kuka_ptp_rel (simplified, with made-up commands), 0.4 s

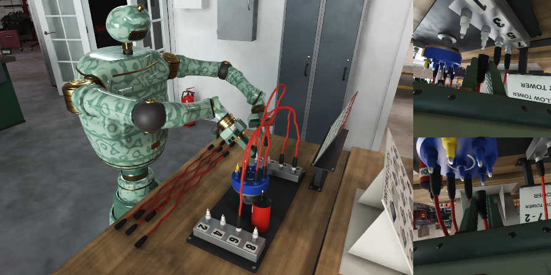R joints 97 9 -103 95 67 -94 119, 587 15 196, 76 0 -65, -6 99 -8, 16. L joints 76 61 -85 98 106 -35 -18, 568 223 137, 48 -60 -64, 79 61 3, 16. Torso joints 338. Base. Camera 897 -833 709, -45 77 -46, 87 50 -2

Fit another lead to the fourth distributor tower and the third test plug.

R: PTP_REL {A1 -2.08, A2 -2.75, A3 -1.30, A4 -7.82, A5 -6.46, A6 4.41, A7 2.64}
R: GRIP(0.0)
L: PTP_REL {A1 -3.21, A2 -4.73, A3 1.55, A4 -4.55, A5 0.31, A6 6.01, A7 -2.80}
L: GRIP(0.3)
